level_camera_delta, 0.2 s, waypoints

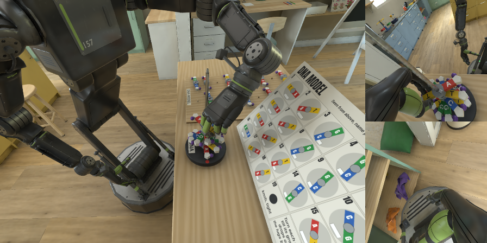R -328 762 420, 54 48 69, 12 77 -63, 96, tips 15 -12 123, 21 106 124, 4 106 125, -13 107 122, -28 104 102. L 60 373 326, -6 100 6, 80 1 60, 11, tips 14 -35 124, 24 -60 125, 6 -61 125, -10 -43 56, -22 -42 51. Base. Camera 1307, -6 71 70, 100 8 0

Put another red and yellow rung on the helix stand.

R500500500 L500500500500500500499t500502500i500499500m500499500r500500500l501501501 B500500500
